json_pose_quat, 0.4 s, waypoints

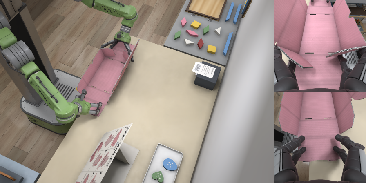R 520 -212 29, 1 66 -75, 100 -1 1, 82, tips 18 -49 146, 18 49 147, -18 46 147, -18 -51 146. L 513 121 34, -1 -74 -68, -100 1 0, 126, tips 18 100 127, 18 -101 130, -18 -71 146, -18 63 150. Base. Camera 971 -721 1179, -19 50 -85, 92 39 2
{"right": {"position": [0.520, -0.212, 0.029], "rotation": [0.245, -0.664, -0.659, -0.254], "gripper": 0.082, "thumb": [0.018, -0.049, 0.146], "index": [0.018, 0.049, 0.147], "middle": [-0.018, 0.046, 0.147], "ring": [-0.018, -0.051, 0.146]}, "left": {"position": [0.513, 0.121, 0.034], "rotation": [0.285, 0.645, -0.651, 0.283], "gripper": 0.126, "thumb": [0.018, 0.100, 0.127], "index": [0.018, -0.101, 0.130], "middle": [-0.018, -0.071, 0.146], "ring": [-0.018, 0.063, 0.150]}, "base": [0.000, 0.000, 0.000]}

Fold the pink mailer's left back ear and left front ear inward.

{"right": {"position": [0.513, -0.208, 0.015], "rotation": [0.254, -0.667, -0.652, -0.257], "middle": [-0.018, 0.050, 0.148], "ring": [-0.018, -0.054, 0.148]}, "left": {"position": [0.521, 0.116, 0.028], "rotation": [0.288, 0.645, -0.648, 0.284], "thumb": [0.018, 0.101, 0.127], "index": [0.018, -0.100, 0.130], "middle": [-0.018, -0.060, 0.150], "ring": [-0.018, 0.060, 0.152]}}
